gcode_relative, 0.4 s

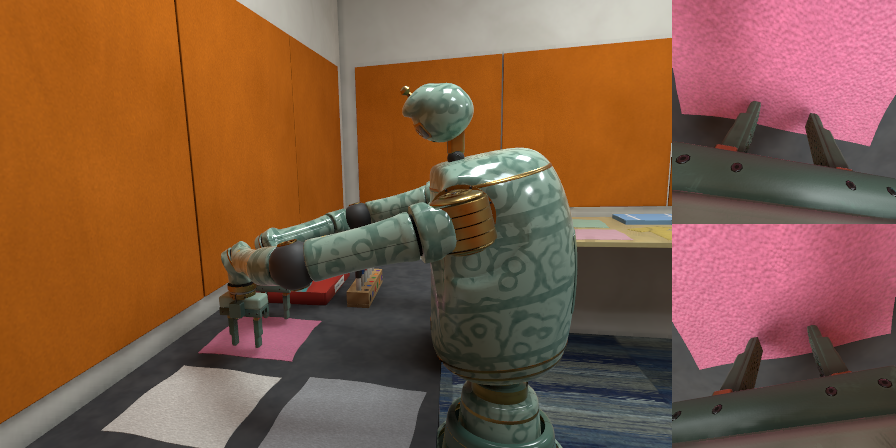R 604 -91 27, 0 -1 -100, 100 0 0, 53. L 604 98 29, 0 -1 -100, -100 2 0, 53. Base. Camera 98 1038 493, 26 -95 -17, -96 -26 -5

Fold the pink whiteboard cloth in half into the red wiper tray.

T1 G91 G1 X2.7 Y-1.2 Z-9.5
T2 G91 G1 X1.3 Y0.1 Z-10.8 A0.0 B0.1 C0.5 S52.8
